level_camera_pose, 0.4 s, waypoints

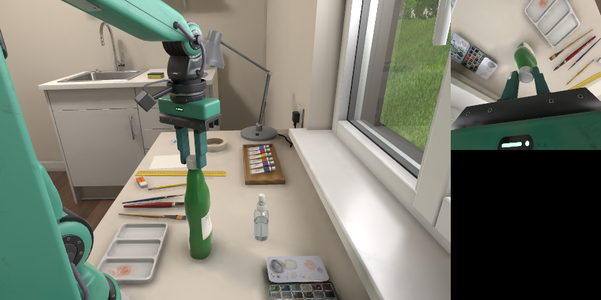R -72 238 519, 0 100 0, -83 0 56, 29. Camera 461, -1 39 92, 100 4 0
R482559380500600500417500556029

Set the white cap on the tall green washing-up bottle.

R482561380500600499490501600001
